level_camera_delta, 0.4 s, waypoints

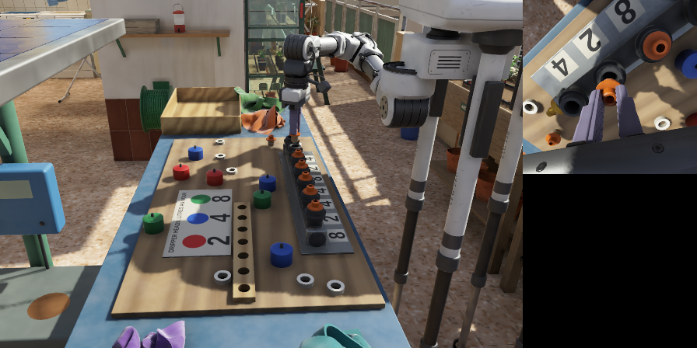R 95 407 1176, -1 100 0, -38 0 -93, 16. Base. Camera 548, 0 42 91, 100 0 0

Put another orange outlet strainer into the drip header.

R500524498501500499494 B499500500
